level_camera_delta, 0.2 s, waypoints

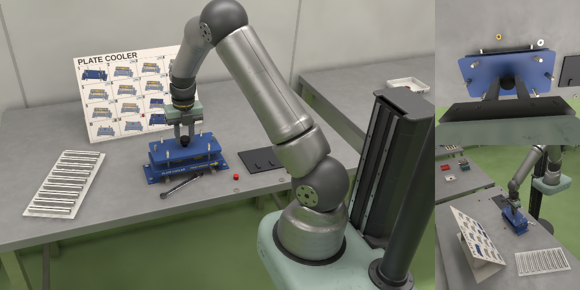R -93 743 1098, 0 100 0, 95 0 32, 31. Camera 856, 1 57 82, 100 -2 0

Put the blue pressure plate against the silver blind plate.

R500500499500500500519
